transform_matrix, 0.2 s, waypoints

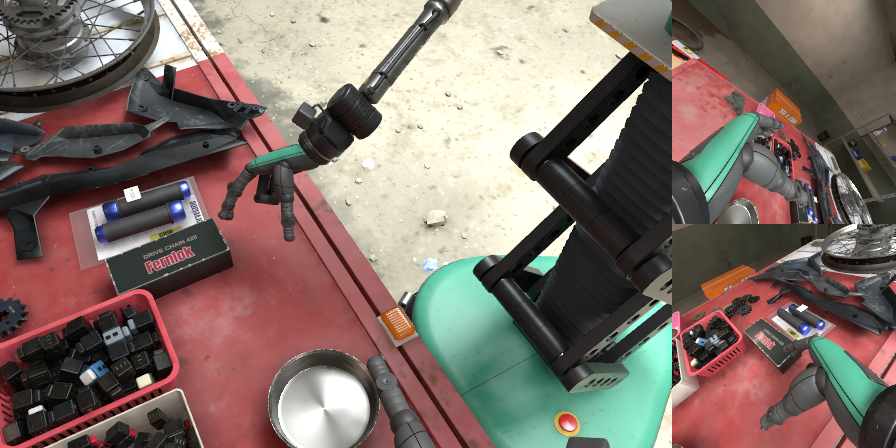R 483 -266 102, 55 48 -68, 53 -83 -17, 96, tips 15 -12 123, 23 106 124, 6 106 125, -10 40 66, -21 40 60. L 574 137 359, 18 -97 -14, -97 -20 13, 96, tips 15 12 123, 21 -106 124, 4 -106 125, -13 -107 122, -28 -104 102. Camera 652 301 841, -29 -54 -79, -88 47 0
right matrix: 0.652 0.526 0.545 0.483 0.268 -0.833 0.484 -0.266 0.709 -0.170 -0.684 0.102; gripper: 0.096; thumb: 0.015 -0.012 0.123; index: 0.023 0.106 0.124; middle: 0.006 0.106 0.125; ring: -0.010 0.040 0.066; little: -0.021 0.040 0.060
left matrix: 0.158 -0.970 0.184 0.574 -0.113 -0.203 -0.973 0.137 0.981 0.132 -0.142 0.359; gripper: 0.096; thumb: 0.015 0.012 0.123; index: 0.021 -0.106 0.124; middle: 0.004 -0.106 0.125; ring: -0.013 -0.107 0.122; little: -0.028 -0.104 0.102

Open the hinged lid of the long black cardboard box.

right matrix: 0.701 0.292 0.651 0.509 0.164 -0.954 0.252 -0.293 0.694 -0.070 -0.716 0.112; ring: -0.010 0.040 0.067
left matrix: 0.157 -0.970 0.184 0.574 -0.113 -0.203 -0.973 0.137 0.981 0.132 -0.142 0.359
